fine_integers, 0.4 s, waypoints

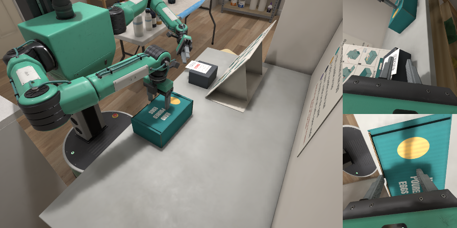R 537 -25 97, -4 0 -100, 100 -6 -4, 76. L 455 345 84, 59 -76 -27, -43 -1 -90, 30. Base. Camera 936 -546 689, -38 59 -71, 84 54 -1
53652,-2513,9743,-22665,-21348,364,7647,45484,34483,8411,-11477,20688,-17738,3024,0,0,0

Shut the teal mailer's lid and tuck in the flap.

53921,-2934,12243,-22573,-21310,456,7653,46972,34008,8211,-11474,20688,-17739,3024,-14,-18,-6
